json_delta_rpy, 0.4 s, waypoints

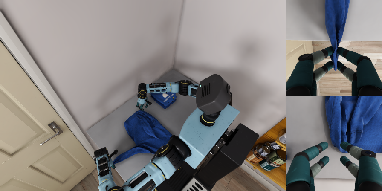R 552 -45 78, 0 1 -100, -6 100 1, 24, tips 18 -20 132, 19 20 131, -19 21 131, -19 -20 131. L 370 443 52, 1 0 -100, -100 0 -1, 1, tips 18 11 129, 19 -7 128, -19 -8 129, -19 8 129. Base. Camera -25 480 1146, 48 -44 -76, -69 -72 -2

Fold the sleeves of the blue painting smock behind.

{"right": {"position": {"x": -13.9, "y": -4.8, "z": -36.3}, "rotation": {"roll": -0.1, "pitch": 0.1, "yaw": 7.9}, "grip": 0.18, "thumb": {"thumb_x": 0.0, "thumb_y": 1.9, "thumb_z": 0.0}, "index": {"index_x": 0.0, "index_y": -2.1, "index_z": 0.0}, "middle": {"middle_x": 0.0, "middle_y": -3.7, "middle_z": 0.2}, "ring": {"ring_x": 0.0, "ring_y": 1.6, "ring_z": 0.0}}, "left": {"position": {"x": 0.0, "y": -0.1, "z": 0.1}, "rotation": {"roll": 0.0, "pitch": 0.0, "yaw": 0.1}, "grip": 0.00, "thumb": {"thumb_x": 0.7, "thumb_y": -17.7, "thumb_z": -9.0}, "index": {"index_x": 0.0, "index_y": 24.8, "index_z": -15.2}, "middle": {"middle_x": 0.0, "middle_y": 25.4, "middle_z": -15.9}, "ring": {"ring_x": 0.0, "ring_y": -25.2, "ring_z": -15.8}}, "base": {"forward": -0.2, "left": 0.0, "turn_left": 0.0}}
